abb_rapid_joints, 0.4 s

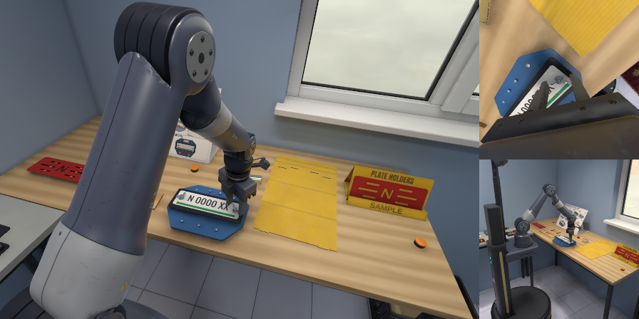R joints 13 46 89 0 45 -160, 507 -103 862, 0 0 -100, -55 -84 0, 44. Torso joints 515. Base. Camera 3 -216 1426, 78 17 -60, 25 -97 5
MoveAbsJ [13.0,45.9,89.0,0.1,44.8,-159.8], vmax, fine, tool0;
g_MoveTo 43.7;
Set_torso [514.6];
Set_base [0.0,0.0,0.0];

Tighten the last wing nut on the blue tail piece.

MoveAbsJ [13.0,45.9,88.9,0.0,45.1,-159.8], vmax, fine, tool0;
g_MoveTo 5.5;
